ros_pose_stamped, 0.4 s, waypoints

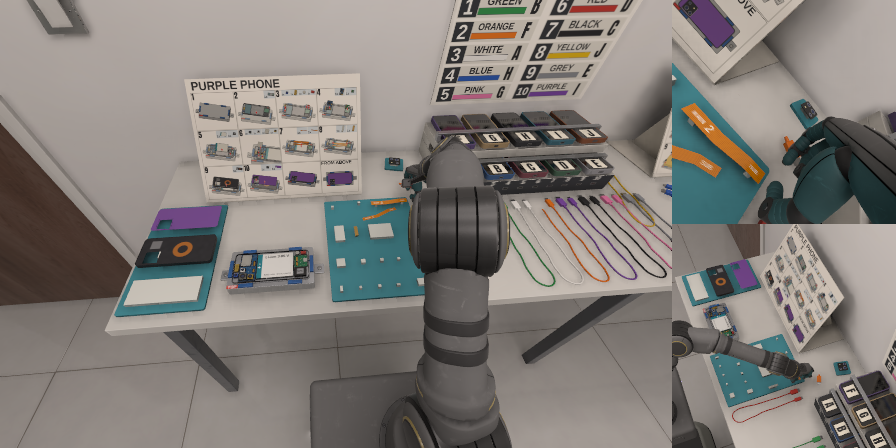R 576 -92 31, -1 1 -100, 100 5 -1, 12, tips 14 22 91, 14 57 92, 5 37 62. Base. Head -5 48. Camera 18 152 556, 67 -6 -74, -9 -100 0
pose: {position: {x: 0.5757, y: -0.0916, z: 0.0310}, orientation: {x: -0.689, y: -0.725, z: 0.001, w: 0.006}}
gripper: {position: 0.0115}
thumb: {thumb_x: 0.0142, thumb_y: 0.0224, thumb_z: 0.0909}
index: {index_x: 0.0144, index_y: 0.0566, index_z: 0.0918}
middle: {middle_x: 0.0054, middle_y: 0.0365, middle_z: 0.0623}
base: {forward: 0.0000, left: 0.0000, turn_left: 0.000}
head: {pan: -0.086, tilt: 0.838}

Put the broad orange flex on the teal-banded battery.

pose: {position: {x: 0.5745, y: -0.0828, z: 0.0155}, orientation: {x: -0.689, y: -0.725, z: -0.001, w: 0.002}}
gripper: {position: 0.0117}
thumb: {thumb_x: 0.0144, thumb_y: 0.0224, thumb_z: 0.0910}
index: {index_x: 0.0140, index_y: 0.0565, index_z: 0.0918}
middle: {middle_x: 0.0054, middle_y: 0.0367, middle_z: 0.0620}
base: {forward: 0.0001, left: -0.0002, turn_left: 0.000}
head: {pan: -0.088, tilt: 0.837}
